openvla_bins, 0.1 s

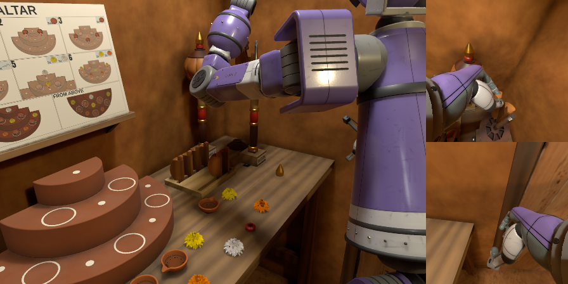R 518 59 1158, -25 74 63, 77 -25 59, 30, tips 16 16 107, 16 78 108, 6 43 74, -10 40 66. L 111 -350 1157, 52 44 73, 80 5 -59, 1, tips 16 -36 124, 17 -59 125, 7 -45 63, -10 -43 56. Base. Camera 562, -2 -93 -37

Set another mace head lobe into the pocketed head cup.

128 128 128 128 128 128 81 128 128 128 128 128 128 128 128 128 128 128 128 128 129 128 127 127 126 0 128 128 128 128 128 128 128 128 128 128 128 128 128 128 128
